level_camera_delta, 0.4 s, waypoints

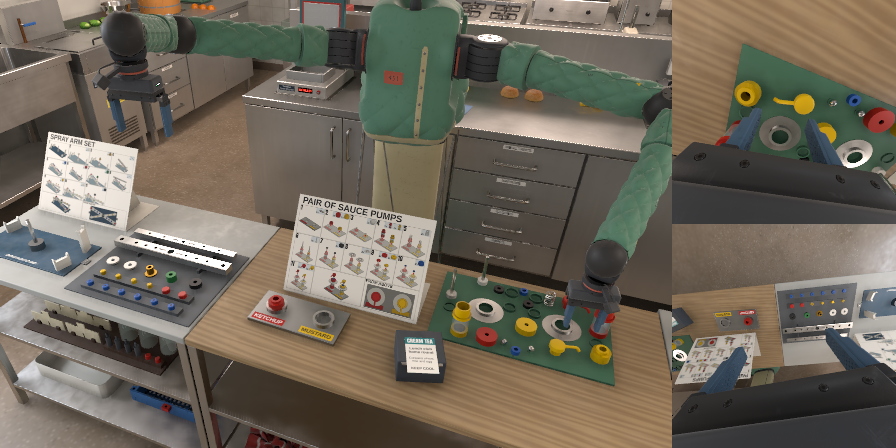R -437 459 1094, 0 100 0, -97 0 24, 110. L 628 926 944, 0 100 0, -97 0 24, 62. Base. Camera 1044, 0 55 84, 100 0 0

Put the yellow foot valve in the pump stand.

R501499500 L569535486500500500500 B500500500
